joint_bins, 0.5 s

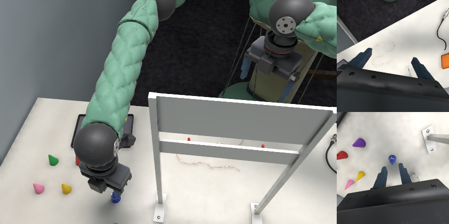R joints 86 0 -90 36 -94 84 -164, 1057 64 72, 5 1 -100, -34 94 0, 32. L joints 91 53 -80 126 96 -98 74, 613 190 222, 0 0 -100, 0 100 0, 110. Torso joints 599. Camera 1144 363 746, -43 -44 -79, -70 71 -1

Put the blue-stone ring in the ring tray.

121 128 126 127 126 120 127 75 128 128 128 128 128 128 128 255 128
